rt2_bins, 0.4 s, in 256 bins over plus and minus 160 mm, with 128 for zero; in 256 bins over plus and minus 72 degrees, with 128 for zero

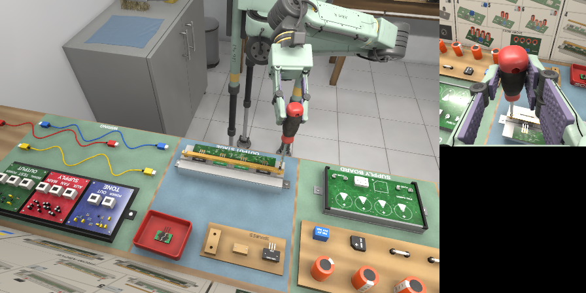R 652 162 233, 85 30 -43, 34 -94 2, 32. Camera 1102 182 622, -61 -24 -75, -36 93 -1

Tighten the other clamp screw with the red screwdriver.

0 128 128 127 128 128 124 255
